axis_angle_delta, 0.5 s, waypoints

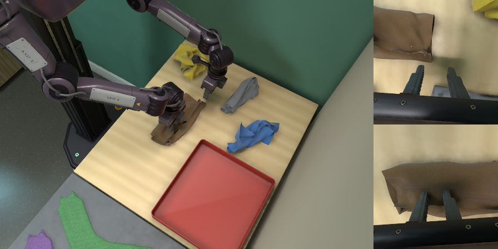R 444 -1 831, 1 0 -100, 0 100 0, 25. L 498 177 877, -10 -7 -99, 0 100 -7, 39. Base. Camera 799 -510 1957, -24 42 -88, 85 53 2

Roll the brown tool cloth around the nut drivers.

right position: -0.7 0.0 -0.3; rotation: -0.08 0.99 0.09 0.3
left position: 0.0 0.0 0.0
base: 0.0 0.0 0.0
